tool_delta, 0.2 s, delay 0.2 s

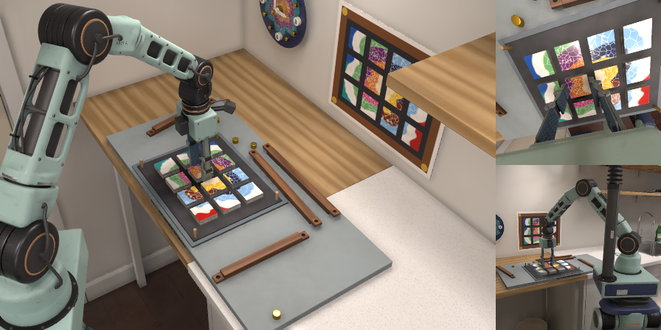R -120 945 1084, 0 100 0, 54 0 -84, 47. Base. Camera 1000, 0 65 76, 100 0 0

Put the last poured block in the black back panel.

R500500503500500500494
